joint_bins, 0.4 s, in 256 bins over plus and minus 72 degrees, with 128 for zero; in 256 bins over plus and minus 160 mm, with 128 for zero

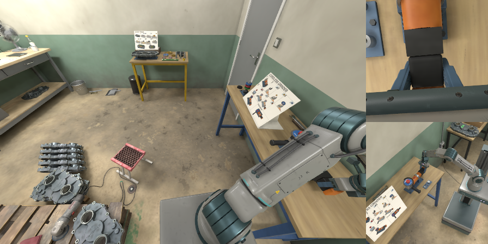R joints 68 47 -34 92 -128 -58 -117, 123 -574 73, 31 -6 -95, -15 -99 1, 46. Torso joints 538. Base. Camera 4 138 703, 71 -10 -70, -14 -99 0

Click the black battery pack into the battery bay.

128 128 128 128 128 128 128 152 128 128 128 128
